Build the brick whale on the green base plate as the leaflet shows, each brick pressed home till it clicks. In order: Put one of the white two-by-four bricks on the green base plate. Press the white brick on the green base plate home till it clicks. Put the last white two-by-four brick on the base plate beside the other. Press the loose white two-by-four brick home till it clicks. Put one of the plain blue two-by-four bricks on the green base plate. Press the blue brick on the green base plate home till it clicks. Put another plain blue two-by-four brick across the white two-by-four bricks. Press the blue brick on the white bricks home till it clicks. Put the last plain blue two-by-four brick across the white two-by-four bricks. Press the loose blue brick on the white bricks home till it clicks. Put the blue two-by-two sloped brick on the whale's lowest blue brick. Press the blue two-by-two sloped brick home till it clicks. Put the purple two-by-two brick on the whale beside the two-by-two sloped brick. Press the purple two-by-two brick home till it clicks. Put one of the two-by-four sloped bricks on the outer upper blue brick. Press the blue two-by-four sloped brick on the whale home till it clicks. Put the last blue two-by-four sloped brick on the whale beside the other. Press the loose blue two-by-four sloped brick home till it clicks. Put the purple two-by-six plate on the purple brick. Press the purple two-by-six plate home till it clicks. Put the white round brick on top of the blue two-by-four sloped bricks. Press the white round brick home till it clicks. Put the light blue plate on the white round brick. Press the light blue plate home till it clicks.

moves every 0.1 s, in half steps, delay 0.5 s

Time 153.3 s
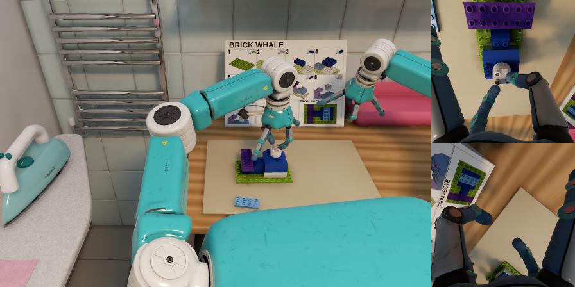C535 R599633479496593536479534409043t500472611i596500609m500528612r410500614e653601412 L541639445507599507430500572015t500513623i596500608m500485623r404500609e476601405

L499502498t500499499m500503499
L499510498t500495497i499500501m500508496r501500501
L500516500t500491495i496500504m500513492r504500503
L500520500t500492496i495500504m500511494r505500504
L500524500t500491495i495500504m500513492r505500504
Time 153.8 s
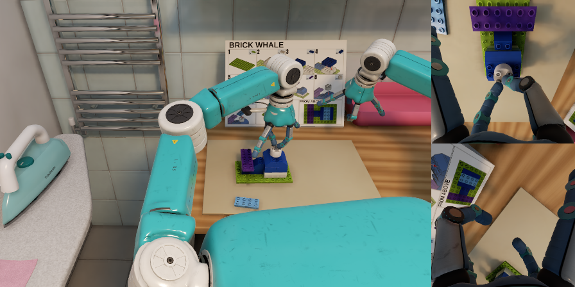C535 R599633479496593536479534409043t500472611i596500609m500528612r410500614e653601412 L541639445501600500430501572001t500506623i596500608m500492624r404500609e482600405

L500524500t500490494i495500504r505500504
L500526500i495500504r505500504
Li494500504r506500504
Li494500504r506500504
Li494500504r506500504
